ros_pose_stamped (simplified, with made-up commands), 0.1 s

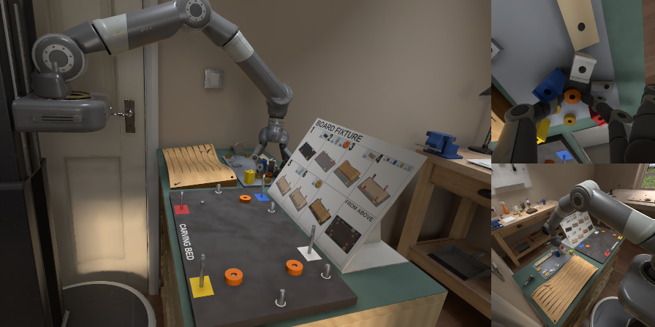R 721 -7 33, -4 -8 -100, 90 -43 -1, 30, tips 0 -29 176, 30 123 158, 0 24 177, -30 123 159. Base. Camera 257 -969 407, 34 89 -32, 94 -32 9
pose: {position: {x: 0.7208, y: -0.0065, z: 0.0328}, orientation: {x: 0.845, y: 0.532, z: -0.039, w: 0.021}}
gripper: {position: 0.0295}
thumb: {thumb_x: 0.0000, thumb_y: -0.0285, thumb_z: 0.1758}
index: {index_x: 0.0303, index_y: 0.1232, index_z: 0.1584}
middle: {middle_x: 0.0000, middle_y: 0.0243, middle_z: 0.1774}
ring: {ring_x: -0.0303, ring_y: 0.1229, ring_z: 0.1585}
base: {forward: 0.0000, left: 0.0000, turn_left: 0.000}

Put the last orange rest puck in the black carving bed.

pose: {position: {x: 0.7213, y: -0.0079, z: 0.0396}, orientation: {x: 0.846, y: 0.532, z: -0.038, w: 0.024}}
gripper: {position: 0.0138}
thumb: {thumb_x: 0.0000, thumb_y: -0.0248, thumb_z: 0.1750}
index: {index_x: 0.0303, index_y: 0.1162, index_z: 0.1644}
middle: {middle_x: 0.0000, middle_y: 0.0200, middle_z: 0.1767}
ring: {ring_x: -0.0303, ring_y: 0.1149, ring_z: 0.1645}
